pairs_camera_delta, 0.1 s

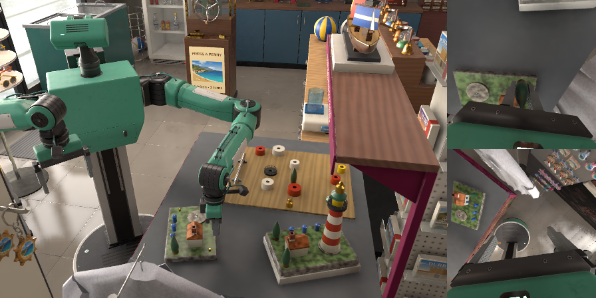R -427 86 1033, 3 85 53, -82 33 -48, 110. L -25 257 1212, 2 85 53, -4 53 -85, 24. Base. Camera 954, -2 -85 -53

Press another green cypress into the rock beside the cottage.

R: position x=+0 y=+0 z=+0 | L: position x=-19 y=+18 z=-16 rotation rx=-0.3 ry=+0.0 rz=+0.0 grip=-23 | base forward=+0 left=+0 turn_left=+0.0
